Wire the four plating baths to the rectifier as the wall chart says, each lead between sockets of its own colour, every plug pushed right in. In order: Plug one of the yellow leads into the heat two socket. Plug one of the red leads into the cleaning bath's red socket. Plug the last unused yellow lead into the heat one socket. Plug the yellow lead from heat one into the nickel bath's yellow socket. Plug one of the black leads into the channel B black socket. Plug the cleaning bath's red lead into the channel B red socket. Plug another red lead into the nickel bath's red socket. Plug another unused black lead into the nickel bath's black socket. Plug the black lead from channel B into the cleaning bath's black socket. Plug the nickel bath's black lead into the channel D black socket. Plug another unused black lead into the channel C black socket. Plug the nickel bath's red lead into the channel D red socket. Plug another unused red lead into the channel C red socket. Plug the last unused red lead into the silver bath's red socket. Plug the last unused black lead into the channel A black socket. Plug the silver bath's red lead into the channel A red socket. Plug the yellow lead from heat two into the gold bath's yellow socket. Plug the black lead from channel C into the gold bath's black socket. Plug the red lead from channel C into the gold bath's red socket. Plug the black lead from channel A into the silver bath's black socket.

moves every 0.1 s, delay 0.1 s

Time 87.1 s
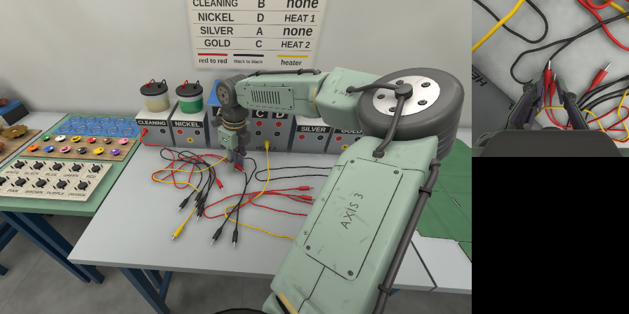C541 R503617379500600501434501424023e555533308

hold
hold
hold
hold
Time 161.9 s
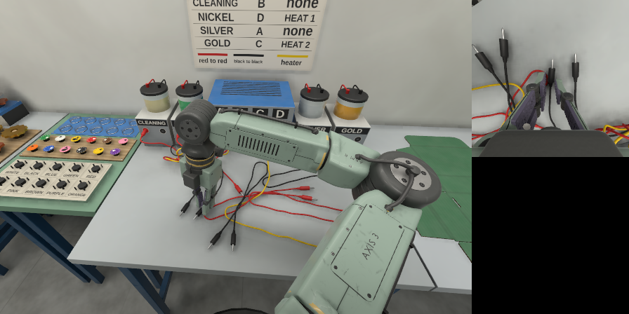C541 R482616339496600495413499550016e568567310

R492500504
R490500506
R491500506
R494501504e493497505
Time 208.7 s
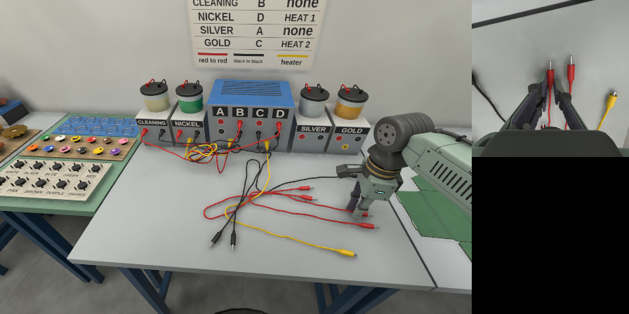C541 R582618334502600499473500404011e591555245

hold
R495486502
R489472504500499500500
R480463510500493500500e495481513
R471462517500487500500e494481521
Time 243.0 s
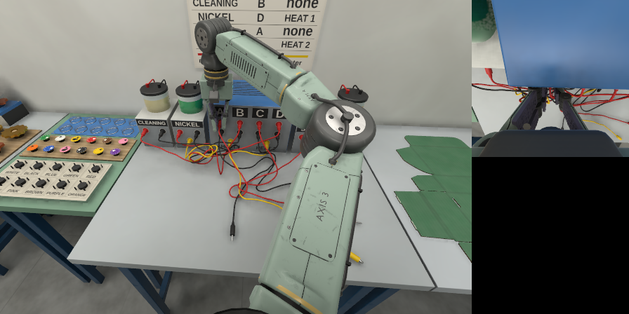C541 R491590395500600502600500494011e544551324

R500500501
R500500501501500500510
R500500501501500500508
hold
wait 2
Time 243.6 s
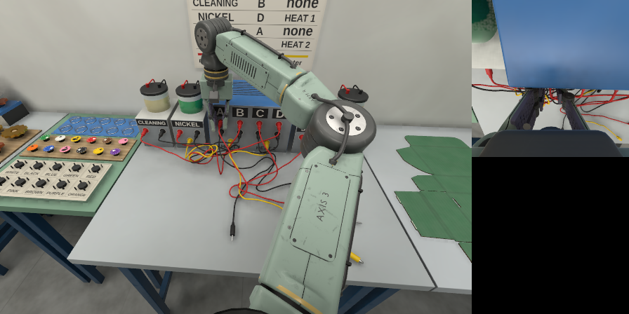C541 R491590396500600503600500494019e544551324

hold
R500486499
R500472496500501500500
R500468482500507500500e504482491
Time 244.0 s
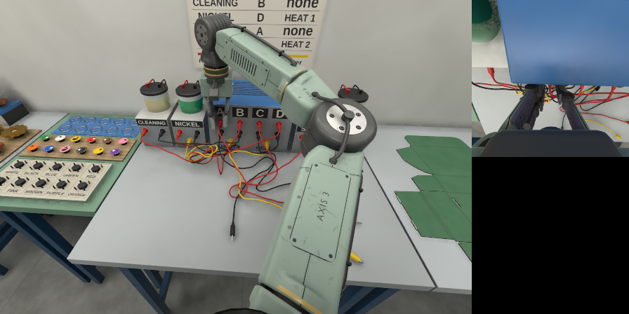C541 R491586395500600503600500494019e544551324

R502475468500514500529e517483483
R513489460499518500500e531490476
R525500458499519501500e539496472
R535507459499520501500e543500468
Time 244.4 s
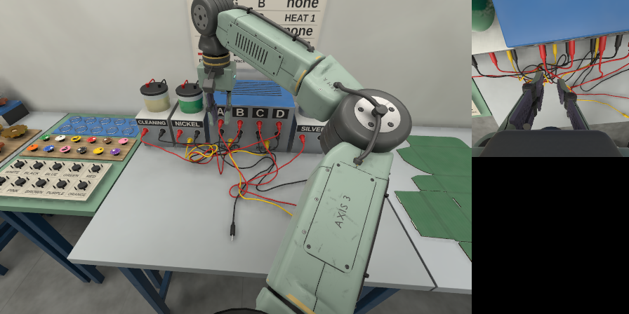C541 R494578382501600503597500475029e549544318

R537507461499519501500e540501466
R538507461498519500500e538501463
R538507461498519500500e535502461
R538507462498519500500e532502460
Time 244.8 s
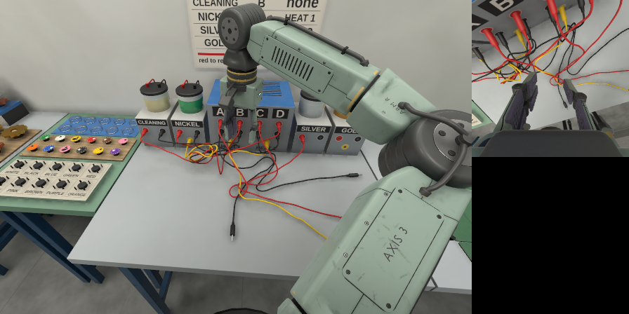C541 R509581366501600503587501450048e566544303

R538506462498519501500e530503457
R537506463499519501500e528503455
R535506465499522501500e523502455
R523504477499534500500e512492466
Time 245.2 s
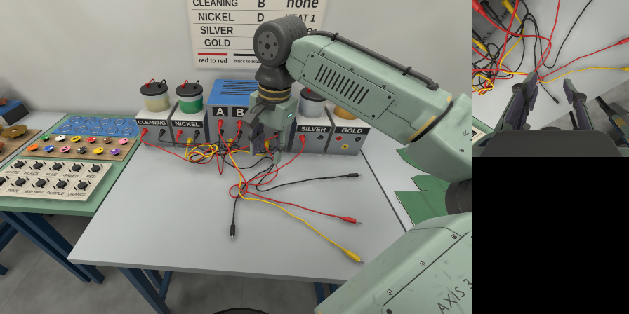C541 R524583351501600502570501428048e579545285

R509502491499548500500e500482480
R501500499499557501500e495479490
R503501498500556501500e499492493
R515502485500544501500
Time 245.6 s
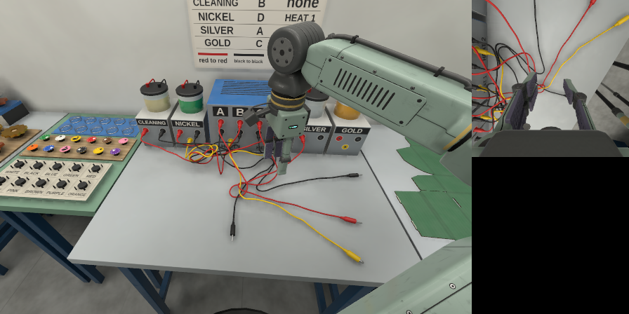C541 R528584347501600501510501400048e581540275

R528505471500529500500
R536505463500520500500
R537506462500518500500
R537508463499518501500
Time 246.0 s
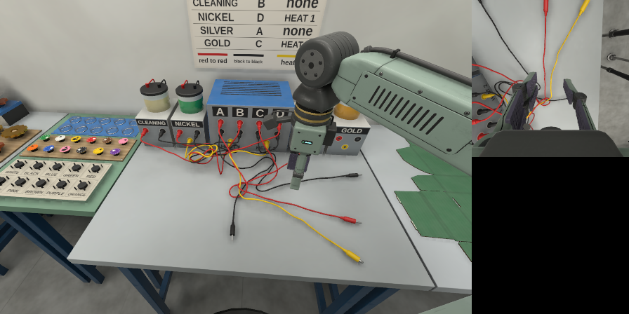C541 R539586335501600501468502405048e585541261

R537512463499519501500e503503444
R532521466499518501500e499503448
R528529470499518500500
R523532477499515500500
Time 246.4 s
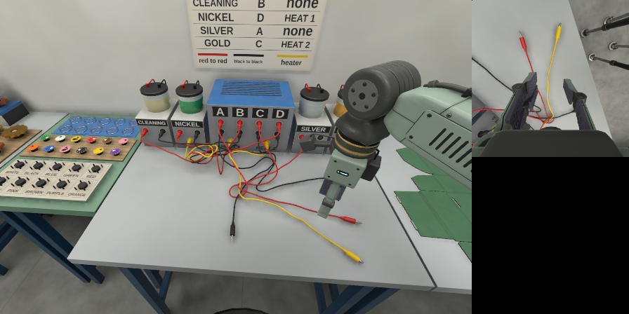C541 R553592320500600501444501417048e587543239

R518530483500512500500
R511522490500507500500
R506514494
R503506498
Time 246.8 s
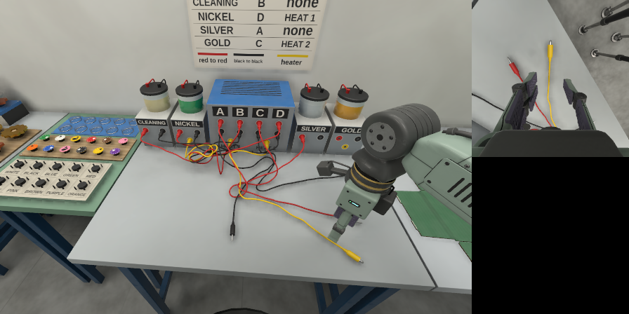C541 R559603314500600501433500426048e587549228

R501503499
hold
hold
hold
R505507497499500499470
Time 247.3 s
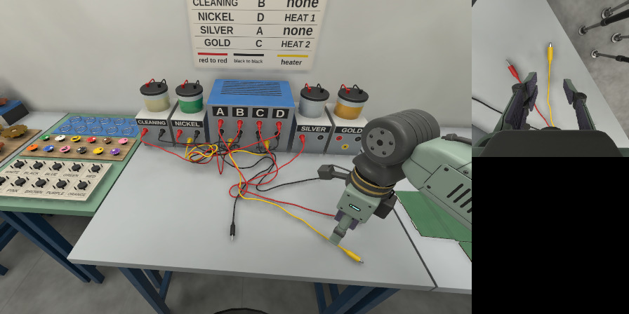C541 R560604313500600500433500426048e587550227

R510514493499501499500
R512519491499501499500
R511519491499501499500e499505489
R509519492499501499500
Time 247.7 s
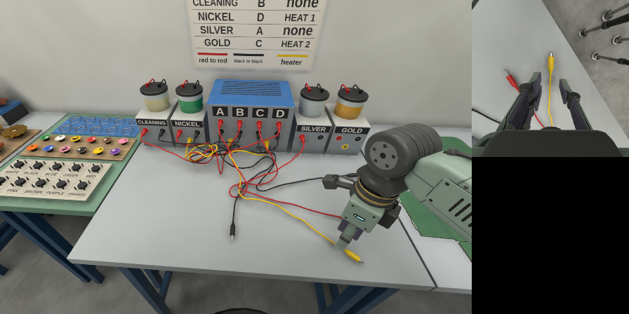C541 R564610311501600499432500427029e587552224

R509519493499502498500
R505515496
R502509498
hold
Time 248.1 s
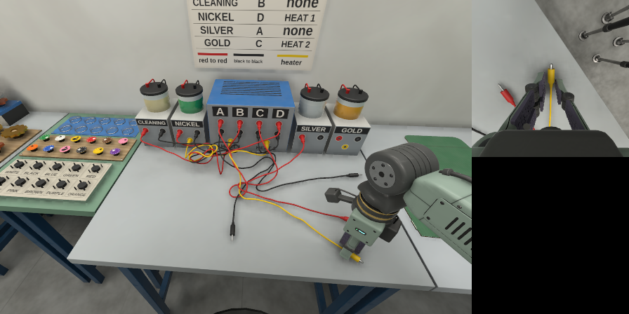C541 R566617308503600498431500428018e587555222

R500501499499500500500
R500500500
R500500500500500500482
hold
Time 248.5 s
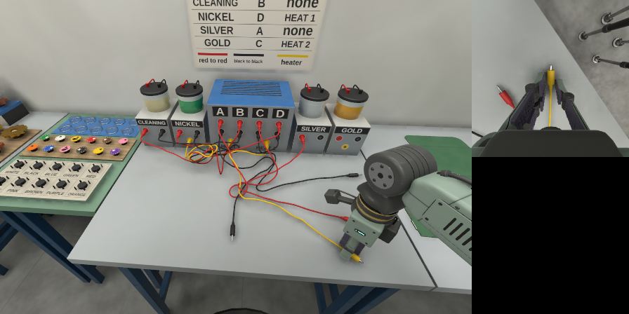C541 R566618308503600497431500428018e587555222

hold
hold
hold
hold
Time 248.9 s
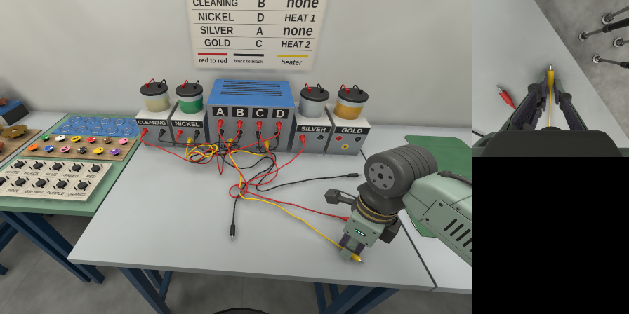C541 R566618308503600498431500428011e587555222

hold
hold
hold
hold
R499486503
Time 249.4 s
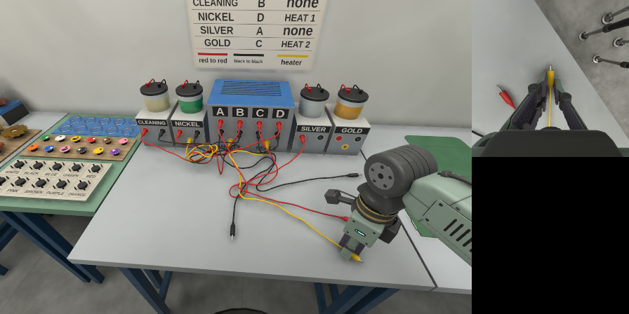C541 R566618308503600498431500428011e587555222

R499471507500499500500
R509461515500493499500
R521462521499486500500
R532466527499482500500e503492523
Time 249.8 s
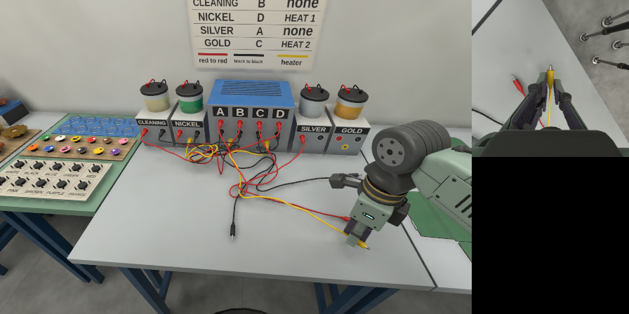C541 R569606312503600498435501424011e587551224

R537473531500481500500e504495526
R535482537500481499500e505499533
R531490544500481499500e505502541
R525496549500481499500e504504547
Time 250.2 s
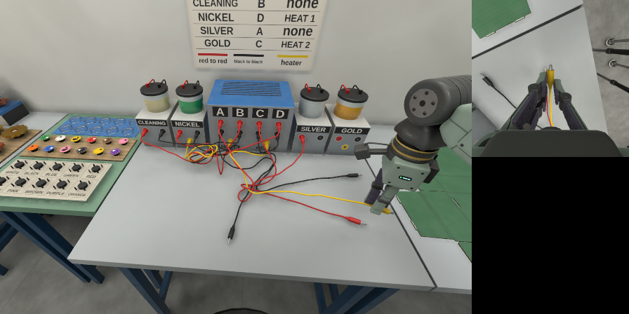C541 R583596325503600498458499409011e588550236

R521498549501478499500e502504546
R513500532500465499500e501507529
R505501513500451499500e502510512
R501501502499444500500e503511502
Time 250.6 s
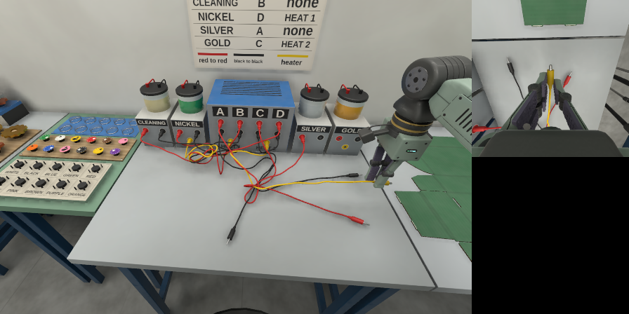C541 R590595341504600498498498400011e590551253

R500500500498442500500e500498498
R500501500497441500500e499496499
R501500503498444500500
R506502521499457501500e500508520
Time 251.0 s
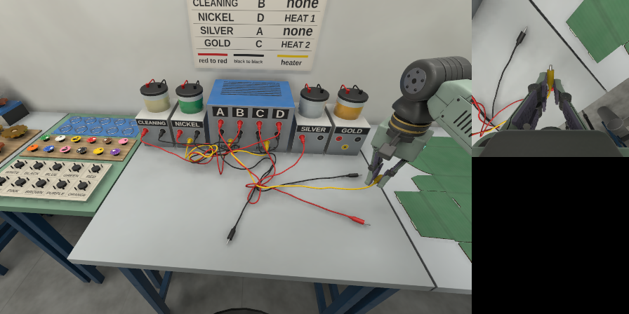C541 R590595341505600499572496431011e590552253

R511505542500472501500e496506538
R510510554501479500500e493507548
R506516555502481500500e491511548
R502518555503481500500e489512547
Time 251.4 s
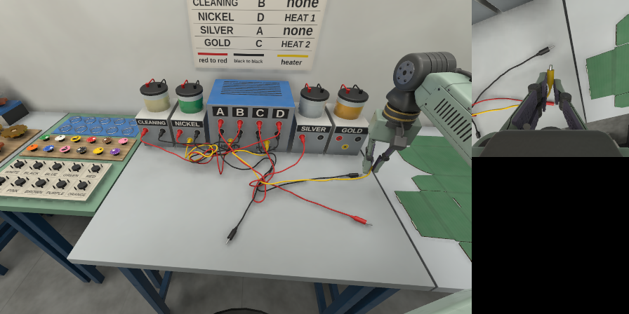C541 R594598358502600501594498465011e589556266

R501518552503482500500e486511544
R501518545503484500500e486510539
R502519533502488500500
R502516521
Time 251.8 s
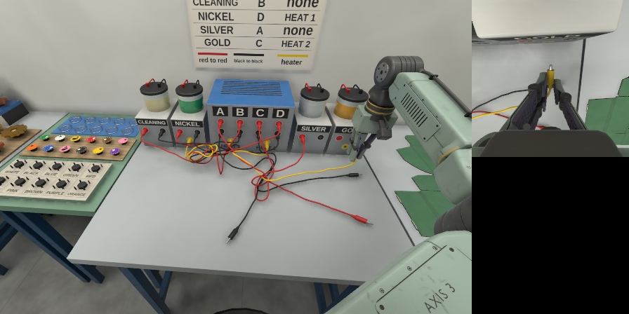C541 R594605377500600504599500489011e584560285

R501512511501498500500
R500507505
R500503502
hold
